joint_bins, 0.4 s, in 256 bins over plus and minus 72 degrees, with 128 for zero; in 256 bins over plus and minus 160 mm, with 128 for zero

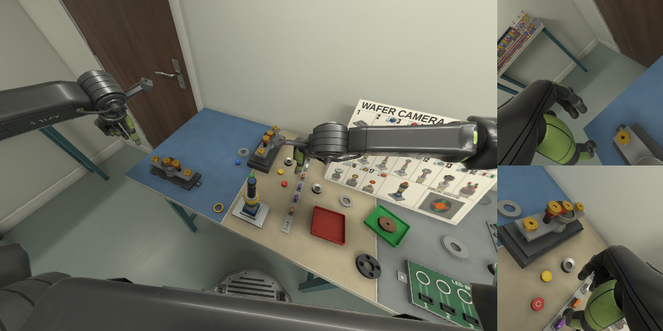R joints 102 39 -110 119 -126 70 -91, 477 -115 114, -1 0 -100, 100 1 -1, 30, tips 15 15 124, 15 78 126, 6 44 74, -10 40 66, -21 39 59. L joints 119 68 -120 106 -118 89 -83, 482 439 174, 0 0 -100, -51 -86 0, 41, tips 15 -19 124, 24 -74 125, 6 -75 125, -10 -40 66, -22 -39 60. Torso joints 431. Base. Head 6 50. Camera 99 9 545, 63 6 -77, 10 -99 0

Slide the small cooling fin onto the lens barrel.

128 128 128 129 128 129 129 80 128 128 128 128 128 128 128 128 128 128 128 128 128 128 128 128 129 128 129 128 128 128 108 128 128 128 128 128 128 128 128 128 128 128 128 128 128 128 128 122 136 125 128 128
